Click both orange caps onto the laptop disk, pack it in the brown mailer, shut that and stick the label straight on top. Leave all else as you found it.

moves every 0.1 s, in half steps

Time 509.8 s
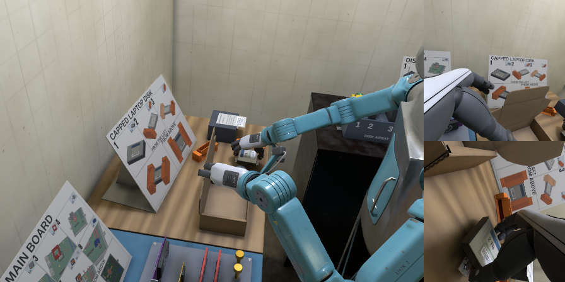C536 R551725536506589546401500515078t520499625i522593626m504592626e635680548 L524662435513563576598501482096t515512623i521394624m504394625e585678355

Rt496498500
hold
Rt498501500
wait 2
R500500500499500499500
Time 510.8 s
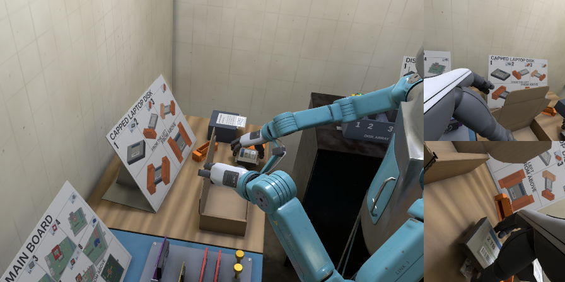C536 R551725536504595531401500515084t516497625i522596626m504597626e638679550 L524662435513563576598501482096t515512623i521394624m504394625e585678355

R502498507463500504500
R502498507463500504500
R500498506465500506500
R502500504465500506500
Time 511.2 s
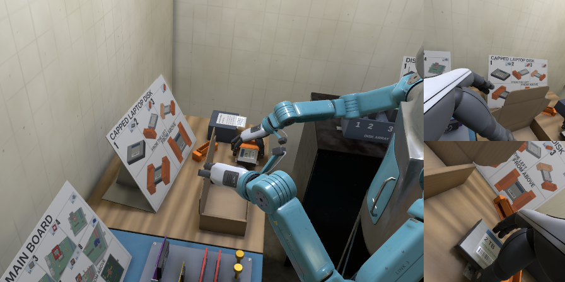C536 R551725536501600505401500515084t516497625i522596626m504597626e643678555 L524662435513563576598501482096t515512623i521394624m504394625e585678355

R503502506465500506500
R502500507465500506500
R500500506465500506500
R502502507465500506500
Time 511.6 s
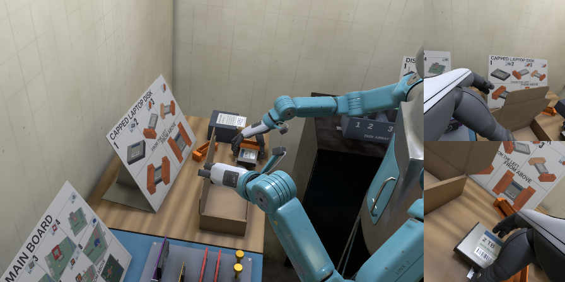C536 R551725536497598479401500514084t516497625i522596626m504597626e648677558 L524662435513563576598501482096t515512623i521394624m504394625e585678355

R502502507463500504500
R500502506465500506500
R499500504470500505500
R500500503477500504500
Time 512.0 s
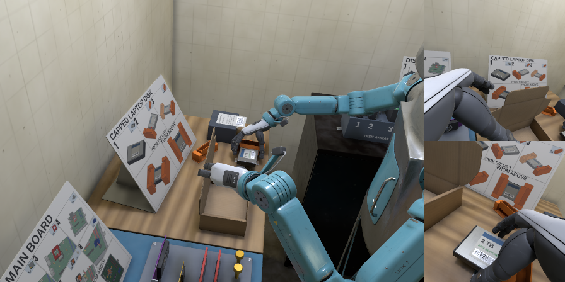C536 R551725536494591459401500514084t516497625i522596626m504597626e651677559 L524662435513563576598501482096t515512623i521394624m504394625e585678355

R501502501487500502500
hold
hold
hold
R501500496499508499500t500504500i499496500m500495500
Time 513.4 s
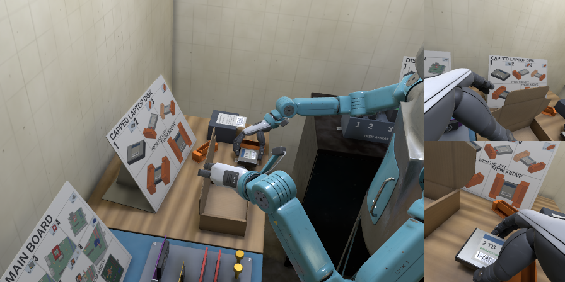C536 R552725535490588454402500521068t515504625i521587625m504589625e652678559 L524662435513563576598501482096t515512623i521394624m504394625e585678355

Rt501521499i500487499m500491499
Rt502535495i499478497m500487498
Rt503538494i499475497m500487498
Rt503539492i499473496m500485498
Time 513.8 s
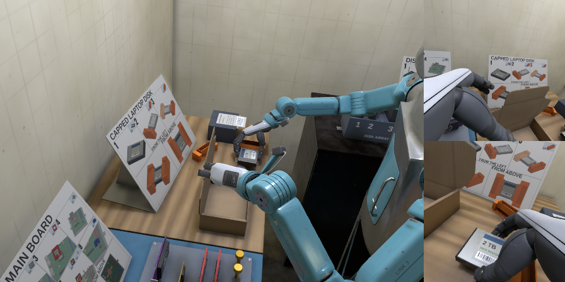C536 R552725535490588454402500521064t515507625i521585625m504586625e652678559 L524662435513563576598501482096t515512623i521394624m504394625e585678355

hold
hold
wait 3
R499486501
R493468502503496500500
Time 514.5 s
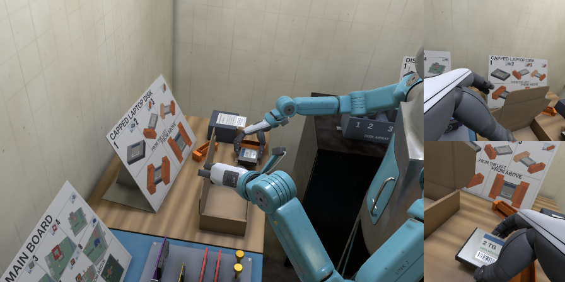C536 R552724535491588454402500521063t515507625i521585625m504586625e652677559 L524662435513563576598501482096t515512623i521394624m504394625e585678355

R476444505513488498500
R462432506521478498500
R456432506524474498500
R459440506525474499500
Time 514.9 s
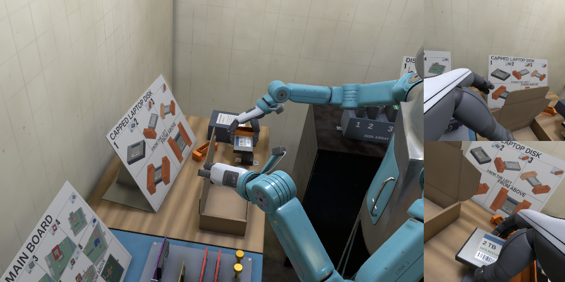C536 R545712537497593464400500507063t515507625i521585625m504586625e643672560 L524662435513563576598501482096t515512623i521394624m504394625e585678355

R459454506527474500500
R458466507527474500500
R454478509526474502500
R452488507526474505500
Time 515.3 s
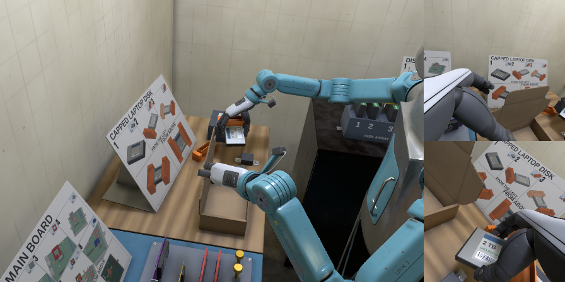C536 R535705539502599485401500486063t515507625i521585625m504586625e630665557 L524662435513563576598501482096t515512623i521394624m504394625e585678355

R452496507526474505500
R454498509526474505500t501539492
R454498509526474508500
R454500509526474510500
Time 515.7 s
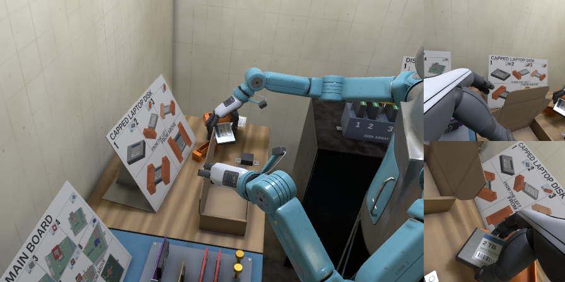C536 R525705542499600504406500467063t514507625i521585625m504586625e620661552 L524662435513563576598501482096t515512623i521394624m504394625e585678355

R456500509524476512500
R459500509523476510500
R461498507523474510500
R463500507523474513500
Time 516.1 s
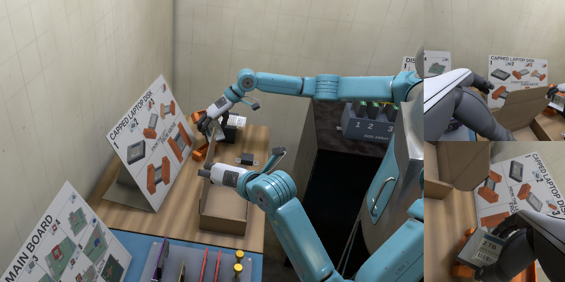C536 R516705544489597520414500449063t514507624i521585625m504586625e612657545 L524662435513563576598501482096t515512623i521394624m504394625e585678355

R469500507522474515500
R475502507522474515500
R479502505522474518500
R486506503518474519500
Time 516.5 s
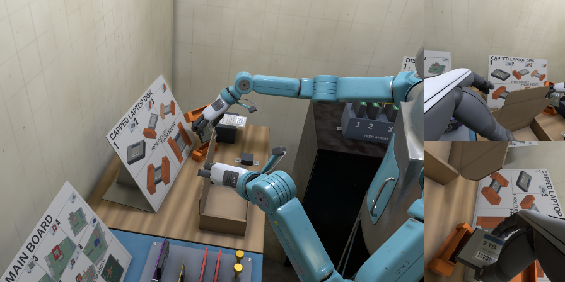C536 R510706546473591531425500434063t514507624i521585625m504586625e610656542 L524662435513563576598501482096t515512623i521394624m504394625e585678355

R493506502511480524500
R499506501504488528500
R502504504500494527500
R503500503498496520500
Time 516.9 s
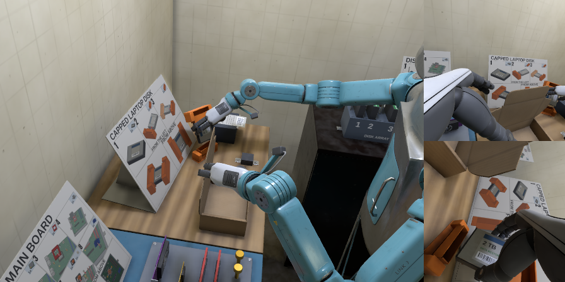C536 R509707547454583530432489428063t514507624i521585625m504586625e616663546 L524662435513563576598501482096t515512623i521394624m504394625e585678355

hold
hold
R500500500499500501500
hold
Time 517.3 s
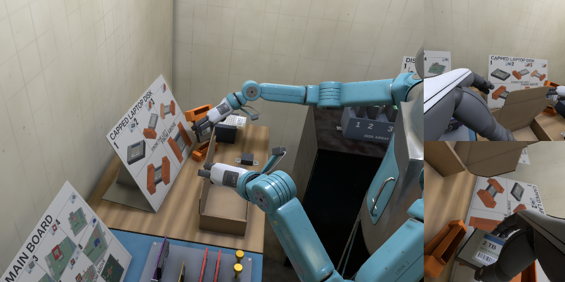C536 R509706547451582530433486427063t514507624i521585625m504586625e617664546 L524662435513563576598501482096t515512623i521394624m504394625e585678355

hold
R501510501500504500500
R503520500499506501500
R501520499
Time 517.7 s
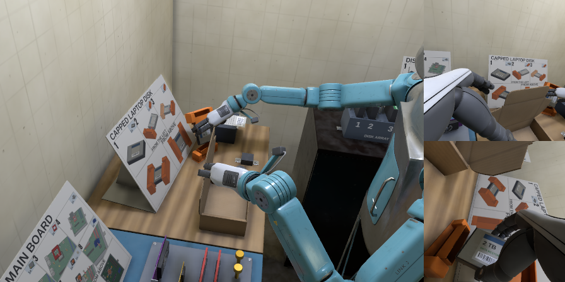C536 R509709547452582530431485429063t514507624i521585625m504586625e618666546 L524662435513563576598501482096t515512623i521394624m504394625e585678355

R501514499
R501510499
R501506499
R499502501
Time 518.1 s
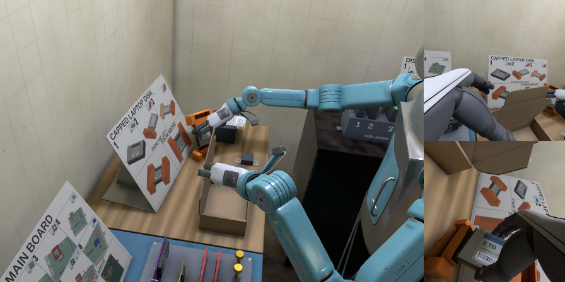C536 R509711547451582530431485429063t514507624i521585625m504586625e618667545 L524662435513563576598501482096t515512623i521394624m504394625e585678355

R499500504
R502498504504500501500
R506500503510498507500
R510504495520498513500
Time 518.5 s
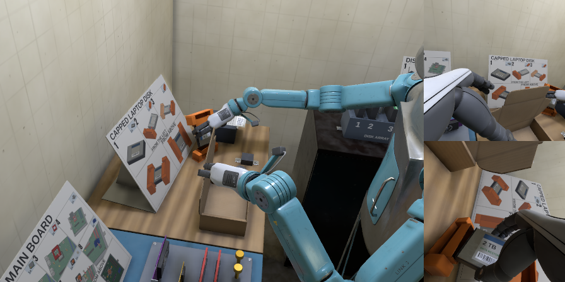C536 R509712547450580532432486428063t514507624i521585625m504586625e619667546 L524662435513563576598501482096t515512623i521394624m504394625e585678355

R512506487528496517500
R513510480530496520500
R512510481532496521500
R512512481530498520500
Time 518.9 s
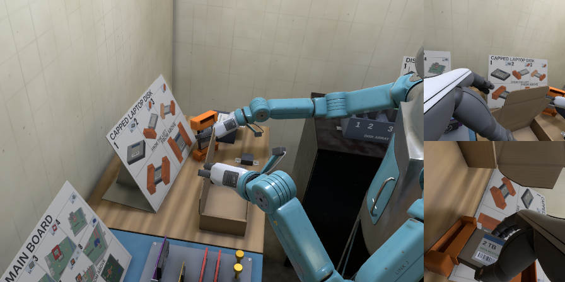C536 R512713544437561548435494424063t514507624i521585625m504586625e626674547 L524662435513563576598501482096t515512623i521394624m504394625e585678355

R509512484529498519500
R507508490519498512500
R503502497509500505500
hold
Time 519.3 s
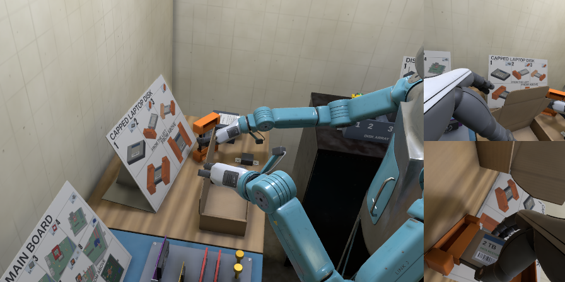C536 R513714543433551554436498423063t514507624i521585625m504586625e630680544 L524662435513563576598501482096t515512623i521394624m504394625e585678355

hold
R501506499504500501500
R503512497507500504500t503539492m501485497
R503514497504500504500
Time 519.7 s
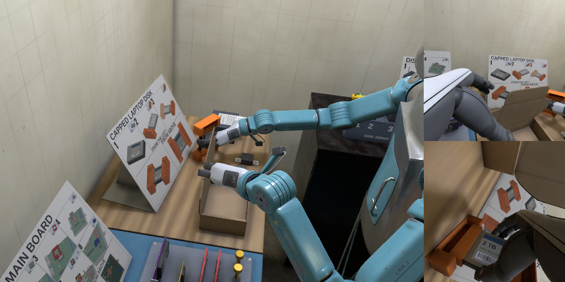C536 R513716542432548556436499423063t515507625i521585625m504586625e630682542 L524662435513563576598501482096t515512623i521394624m504394625e585678355

R501512499500500506500
R500512500496500504500
R500514500496500504500
R500518500496500502500
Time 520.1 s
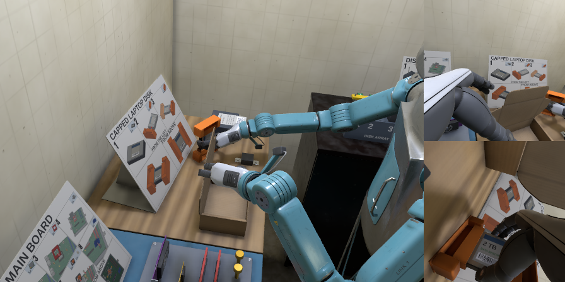C536 R513717542431546555436495423063t513506624i521585625m504586625e631683541 L524662435513563576598501482096t515512623i521394624m504394625e585678355

R501522501496500502500
R501526501496500502500t507540493
R501528501496500502500
R501526501496500499500t511540493i500475496m500485497
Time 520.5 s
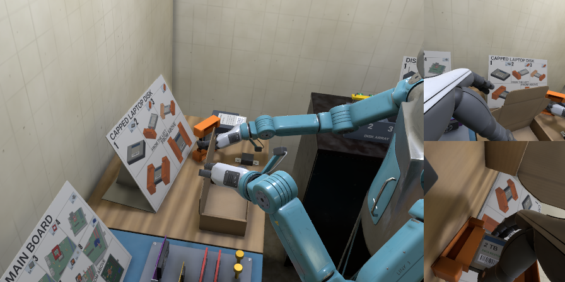C536 R513718542429545554436491424063t508506624i520584625m504586625e631684540 L524662434513563576598501482096t515512623i521394624m504394625e585678355

R501524501
R501512501503500491500t509540493
R501500501507500490500
R501490501507498490500
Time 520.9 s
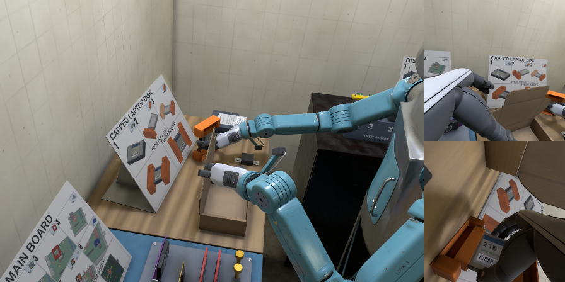C536 R513718542431547555436495424063t511506624i521584625m504585625e631684540 L524662435513563576598501482096t515512623i521394624m504394625e585678355

R501482501507498493500
R500478500t503540493m501486498
R499478499501500499500
Rt501540492
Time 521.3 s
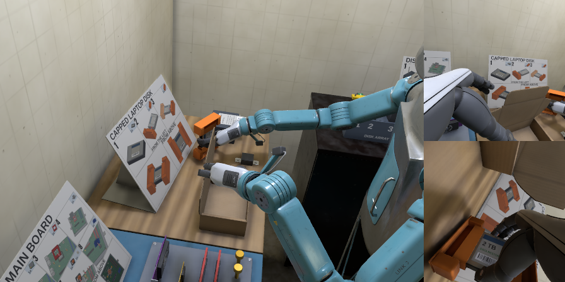C536 R513714542432547556436499423064t513506624i521584625m505585625e631682542 L524662435513563576598501482096t515512623i521394624m504394625e585678355

R500494500
hold
Rt501540493
R503498500 Lt500498501i500502501m500503500
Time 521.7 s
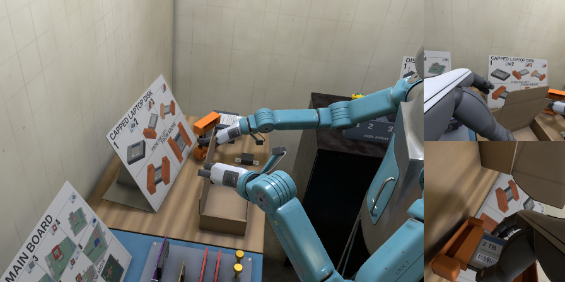C536 R513714542432547556436499423063t511506624i521584625m505585625e631682543 L524662435513563576598501482096t515512623i521394624m504394625e585678355

R510488498494506497500 L496506499500498500500t500492501i500508501m500508500
R518474495487512493500 L494512497503496500500t500489501i500511501m500512500
R528452488481516488500 L490516496503496500500t500488500i500513500m500512500
R536436484477520484500 L488520495503494500500t500488500i500511500m500512500
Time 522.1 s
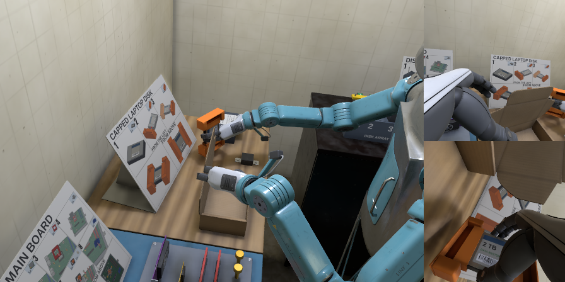C536 R517709541439555556430496428063t510506624i522584625m505586625e633683543 L522664434512562577599501484080t515501624i521406626m504405625e586679355

R539426479475522480500e496490507 L487522496503492500500t500488500i500511500m500512500
R540426472475522477500 L486522495503492500500t500486500i500512500m500512500
R541436464475522480500 L486522495503492500500t500487500i500511500m500512500
R539456457474522481500 L487524493503492500500t500489500i500512500m500512500
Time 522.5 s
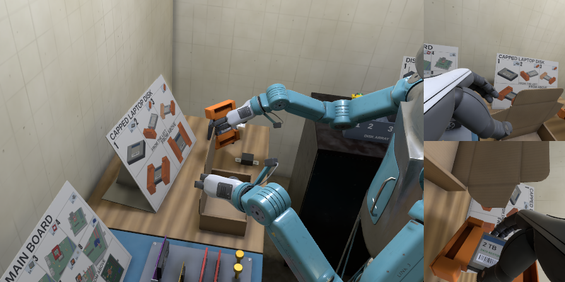C536 R527694534459575552418495443063t510506624i522584625m505586625e631681543 L519670433507560579600501491047t515484624i521422626m504422625e588681356

R536474452472522480500 L487524493503494500500t500491500i500512500m500512500
R533486446472522480500 L487522496503494500500t500491500i500506500m500505500
R532492442472522483500 L487522496504492501500t500498500i500505500m500505500
R530494441471522484500 L487524496503492500500t500497500
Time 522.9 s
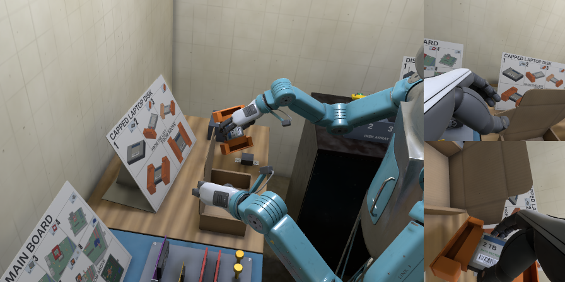C536 R534692524476587542410496456063t510506624i522584625m505586625e626682537 L516674432503559581600501495030t515476624i521431626m504430625e591684356

R526496440470522486500 L487524496503492500500i500503500m500502500
R522496438470522486500 L487524496503492500500t500491498i500507498m500503499
R517496437471520487500e482498475 L489524498504492498500t500499500i500501500m500501500
R513496436470520488500e483488492 L489524498504494498500i500498500
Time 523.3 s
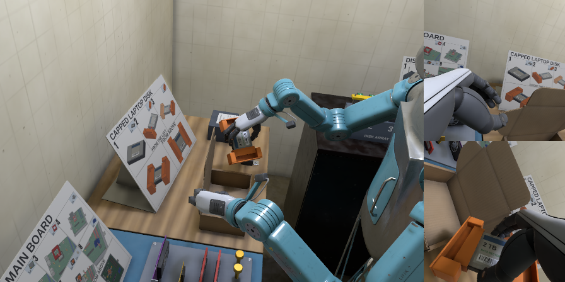C536 R540692509492597522404498473063t509506624i522584625m505586625e623683530 L513679432499556583600500501022t515472624i521436625m504433625e593686358

R508496439468522490500e483486501 L490524499504494501500t500503501
R502496439469522493500e484486499 L490524499503492500500
R499496439469522493500e486488501 L490526499503492500500
R495498444467520494500e487488499 L490524499503492500500
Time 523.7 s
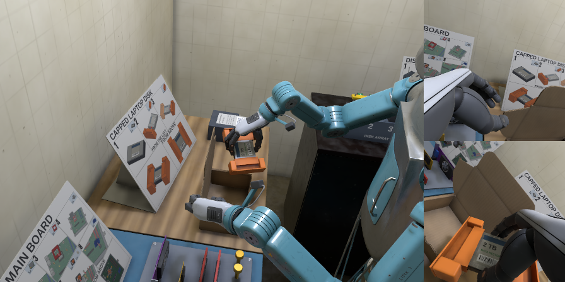C536 R541691495499600499401499489063t509506624i521584625m505586625e619680530 L511685431494554584600501506026t515474624i521433625m504433625e596689359

R491504448466520496500e492492500 L492526500503492500500
R487510450467522497500e494492503 L492524500503494500500
R484524452469522498500e502498504 L492526500503494500500
R480534457467522500500e507504504 L493526502504492501500
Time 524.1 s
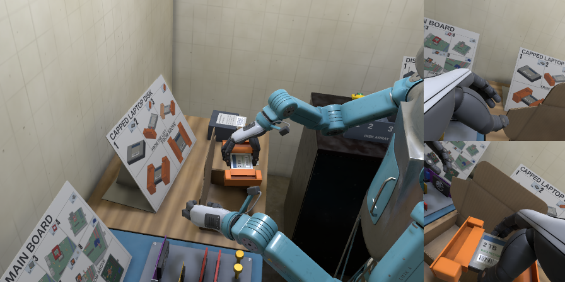C536 R537695483499597476400501505063t509506624i521584625m505586625e618679530 L508690432490552585599500511026t515474624i521433625m504433625e598691361

R480548460466522501500e513514498 L493526502503492500500
R480554460468520503500e518526481 L493524502503492500500
R483548465475516504500e517530472 L493520502503494500500
R488534475482512502500 L496514502
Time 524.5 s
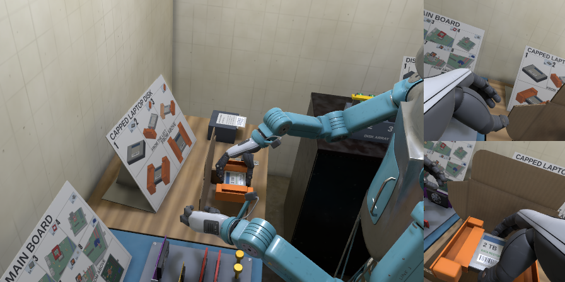C536 R533705475494590456402502518063t508506624i521584625m505586625e621683527 L507695432486550585599500516026t515474624i521433625m504433625e600693364

R495518487 L497506500
R498504496
hold
hold
R494512500501506499500
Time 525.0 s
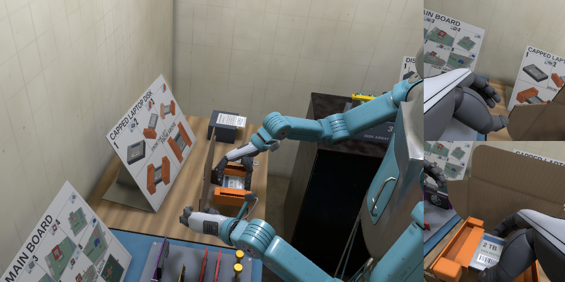C536 R533706473493589454402502520063t508506624i521584625m505586626e622685525 L507695432486550585599500516026t515474624i521433625m504433625e600694364

R490528499503512497500
R489542498
R492550500
R493556502
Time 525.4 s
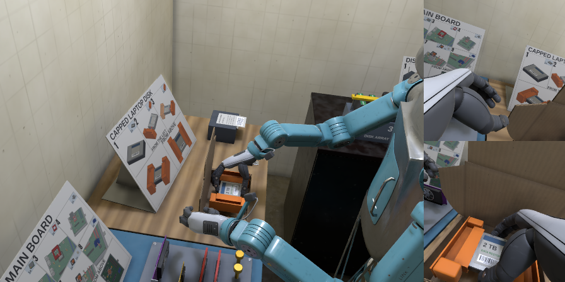C536 R531715473492589456403503525063t508506624i521584625m505586626e622686522 L507695432486550585599500516026t515474624i521433625m504433625e600694364

R496556502
R497550500
R496540502
R496526502
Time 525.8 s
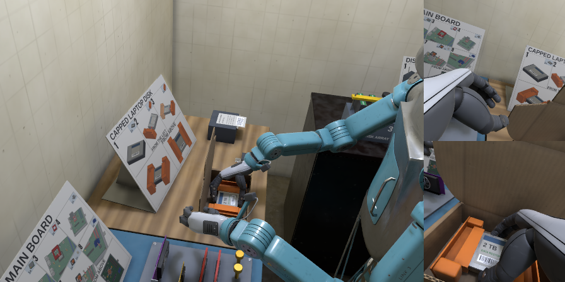C536 R530726473492589456403503525063t508506624i521584625m505586626e624688520 L507695432486550585599500516026t515474624i521433625m504433625e600694364

R499516501t506540493
R500506500
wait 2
R500500500t503521499i500487499m500492499
Rt499500500i500499500m500499500
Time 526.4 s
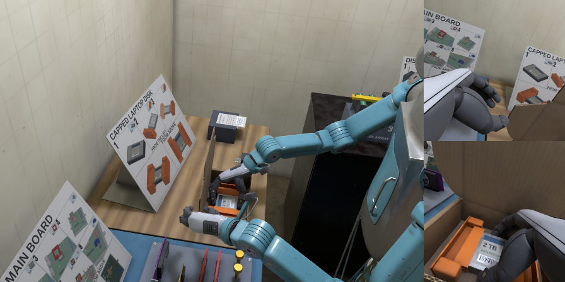C536 R529728474491589456403503525064t508505624i522584625m505586626e624688519 L507695432486550585599500516026t515474624i521433625m504433625e600694364

Rt500499500i500501500m500501500
Rt500499500i500502500m500502500
Rt500499500i500502500m500502500
Rt500499500i500503500m500503500
Rt503494500i500508500m500507500
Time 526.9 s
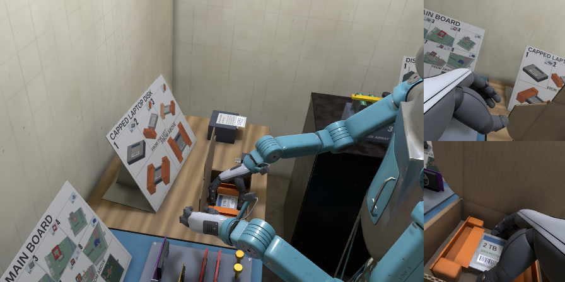C536 R529728474492589456403503525071t508502624i522587625m505589626e624688519 L507695432486550585599500516026t515474624i521433625m504433625e600694364

Rt505496500m500505500
Rt506498501m499503500
Ri499501500
Rt503502500
Rm500501499
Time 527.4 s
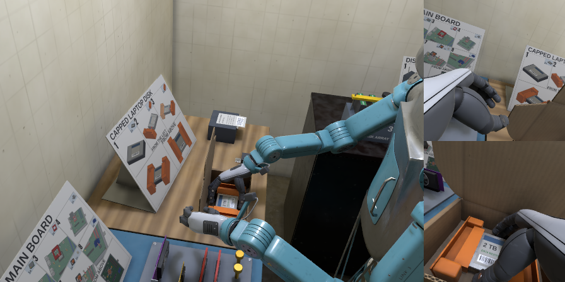C536 R529728474492589456403503525078t514500624i521593625m504593626e624688519 L507695432486550585599500516026t515474624i521433625m504433625e600694364

Rt501501500
hold
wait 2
R500494500
R500484500
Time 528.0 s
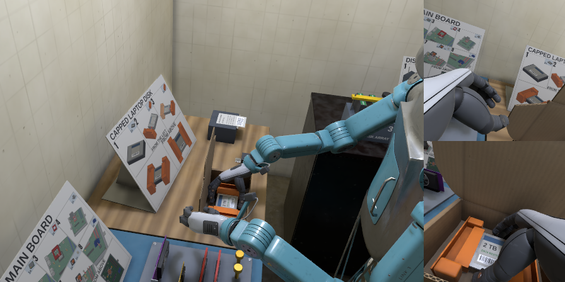C536 R529727474492589456403503525078t515500624i521593625m504594625e624688519 L507695432486550585599500516026t515474624i521433625m504433625e600694364

R503464500
R507440498
R513424498m500500501e492488520
R518420498e492486520
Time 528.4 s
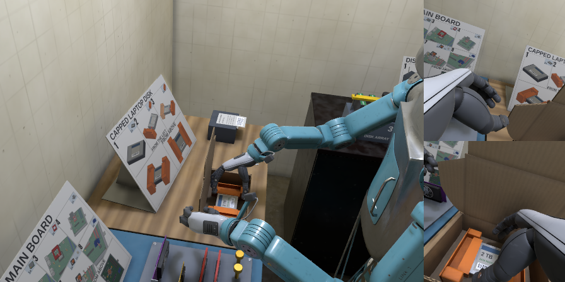C536 R531714473491589456403503525078t515500625i521593625m504594625e623687522 L507695432486550585599500516026t515474624i521433625m504433625e600694364

R520428496500500500500e494488516
R518440498m500499500e491488516
R513460498e491488516
R507482498e495492509
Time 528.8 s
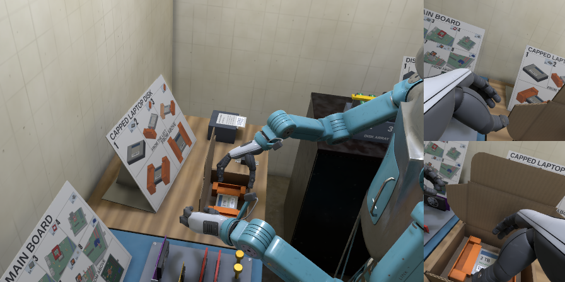C536 R535703473491589456403503525078t515500625i521593625m504593626e621684525 L507695432486550585599500516026t515474624i521433625m504433625e600694364

Re497496503 L500500500
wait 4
R499500501
hold
hold
hold
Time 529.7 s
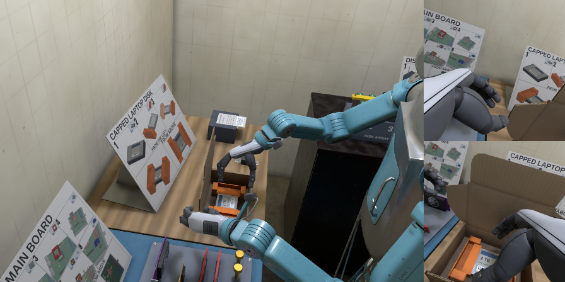C536 R535703473491589456403503525078t515500625i521593625m504593625e621684526 L507695432486550585599500516026t515474624i521433625m504433625e600694364

R501498523496502502500t500505500i500495500m500495500e509496525
R503496549490504505500t500511500i500489500m500489500e524500544 L500500500500498500500
R506494576482506508500t500511500i500489500m500488500e542506555
R508494592478508509500t500511500i500489500m500488500
